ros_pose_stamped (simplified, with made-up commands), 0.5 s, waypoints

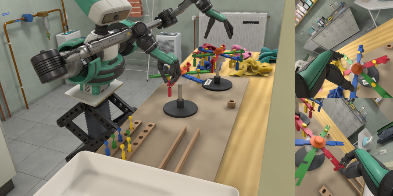R 475 -182 210, 2 -3 -100, 96 29 1, 7, tips 15 36 124, 24 58 125, 6 59 125, -10 41 61, -22 40 56. L 562 275 266, 0 -1 -100, -98 -18 0, 96, tips 15 12 123, 21 -106 124, 4 -106 125, -13 -107 122, -28 -104 102. Base. Camera 851 -1135 640, -40 80 -44, 91 42 -7
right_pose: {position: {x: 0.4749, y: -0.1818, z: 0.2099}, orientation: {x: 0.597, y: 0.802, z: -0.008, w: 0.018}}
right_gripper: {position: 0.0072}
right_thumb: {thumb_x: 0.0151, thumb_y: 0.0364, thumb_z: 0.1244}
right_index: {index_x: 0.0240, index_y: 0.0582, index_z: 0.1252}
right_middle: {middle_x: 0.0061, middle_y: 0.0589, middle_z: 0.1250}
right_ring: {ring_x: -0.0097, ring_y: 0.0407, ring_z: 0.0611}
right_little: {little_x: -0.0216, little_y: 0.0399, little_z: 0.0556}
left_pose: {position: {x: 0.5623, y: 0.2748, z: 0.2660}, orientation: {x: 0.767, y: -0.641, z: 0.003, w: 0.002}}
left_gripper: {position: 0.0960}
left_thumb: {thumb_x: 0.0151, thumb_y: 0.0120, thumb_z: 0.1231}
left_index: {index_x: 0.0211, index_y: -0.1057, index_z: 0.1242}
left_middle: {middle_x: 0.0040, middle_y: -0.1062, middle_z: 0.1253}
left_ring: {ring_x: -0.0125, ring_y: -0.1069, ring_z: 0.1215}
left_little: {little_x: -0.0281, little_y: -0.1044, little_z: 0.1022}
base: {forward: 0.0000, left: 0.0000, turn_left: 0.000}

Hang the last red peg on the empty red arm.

right_pose: {position: {x: 0.4749, y: -0.1705, z: 0.2051}, orientation: {x: 0.597, y: 0.802, z: -0.007, w: 0.018}}
right_gripper: {position: 0.0000}
right_thumb: {thumb_x: 0.0153, thumb_y: 0.0397, thumb_z: 0.1236}
right_index: {index_x: 0.0234, index_y: 0.0559, index_z: 0.1249}
right_middle: {middle_x: 0.0059, middle_y: 0.0580, middle_z: 0.1242}
right_ring: {ring_x: -0.0101, ring_y: 0.0408, ring_z: 0.0617}
right_little: {little_x: -0.0214, little_y: 0.0399, little_z: 0.0556}
left_pose: {position: {x: 0.5620, y: 0.2743, z: 0.2664}, orientation: {x: 0.767, y: -0.641, z: 0.003, w: 0.002}}
